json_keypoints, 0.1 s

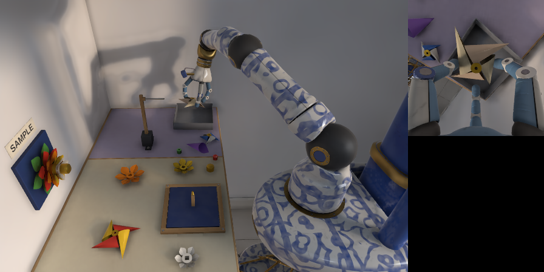R 346 -541 104, 23 13 -97, 3 -99 -12, 67, tips 0 -42 147, 38 22 146, -34 19 146. Base. Camera 413 467 660, -8 -80 -59, -100 10 0
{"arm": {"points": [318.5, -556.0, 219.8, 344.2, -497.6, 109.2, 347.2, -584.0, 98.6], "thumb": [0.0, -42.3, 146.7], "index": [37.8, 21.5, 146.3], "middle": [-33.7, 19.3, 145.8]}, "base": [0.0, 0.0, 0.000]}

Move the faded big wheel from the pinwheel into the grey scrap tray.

{"arm": {"points": [331.2, -561.1, 205.5, 339.3, -517.5, 88.3, 346.6, -589.1, 84.3], "thumb": [0.0, -38.9, 146.2], "index": [34.5, 17.7, 145.6], "middle": [-33.7, 19.2, 145.7]}, "base": [0.0, -0.2, 0.000]}
